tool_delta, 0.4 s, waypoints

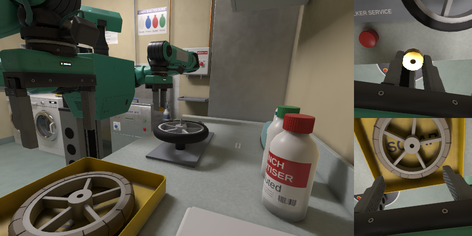R -188 89 274, 1 100 0, -38 0 -92, 89. L -67 111 669, 0 100 0, -58 0 -82, 29. Base. Camera 248, 1 22 97, 100 -2 0

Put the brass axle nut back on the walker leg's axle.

R500500500 L587527490500501448472 B500500500
